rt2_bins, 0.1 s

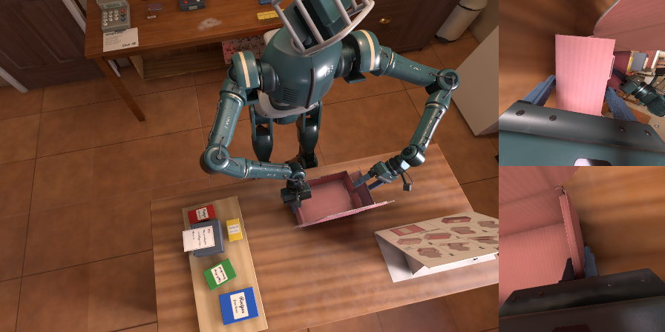R 471 -99 885, 44 2 -90, 3 -100 -1, 10. L 455 171 954, 16 -70 -70, -12 -72 69, 93. Base. Camera 699 -326 1984, -39 7 -92, 22 98 -2

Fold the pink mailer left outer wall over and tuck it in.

0 128 128 128 128 128 128 233 129 121 131 128 119 129 12 128 128 128
